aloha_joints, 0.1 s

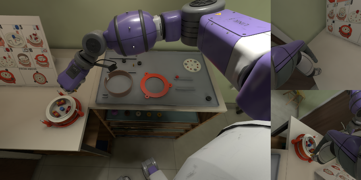R joints 94 31 -94 95 102 -36 -73, 473 53 103, 34 25 -91, -42 90 9, 0, tips 15 38 124, 16 56 125, 7 44 66, -10 41 59. L joints 92 67 -83 108 41 -81 93, 511 364 133, 0 0 -100, -71 -71 0, 9, tips 15 -29 124, 15 -64 125, 7 -43 74, -10 -40 66. Torso joints 462. Base. Head -29 60. Camera 130 -33 533, 44 -25 -86, -49 -87 0
[1.600, 1.164, -1.454, 1.884, 0.713, -1.409, 1.623, 0.10, 0.015, -0.029, 0.124, 0.015, -0.064, 0.125, 0.007, -0.043, 0.074, -0.010, -0.040, 0.066, 1.647, 0.546, -1.634, 1.658, 1.776, -0.634, -1.271, 0.00, 0.015, 0.038, 0.124, 0.016, 0.056, 0.125, 0.007, 0.044, 0.066, -0.010, 0.041, 0.059, 0.462, 0.000, 0.000, 0.000, -0.510, 1.041]

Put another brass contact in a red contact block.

[1.600, 1.164, -1.454, 1.885, 0.713, -1.410, 1.623, 0.09, 0.015, -0.029, 0.124, 0.015, -0.064, 0.125, 0.007, -0.043, 0.074, -0.010, -0.040, 0.066, 1.633, 0.427, -1.645, 1.633, 1.777, -0.654, -1.309, 0.00, 0.016, 0.045, 0.122, 0.017, 0.050, 0.123, 0.007, 0.044, 0.067, -0.010, 0.041, 0.060, 0.462, 0.000, 0.000, 0.000, -0.511, 1.040]
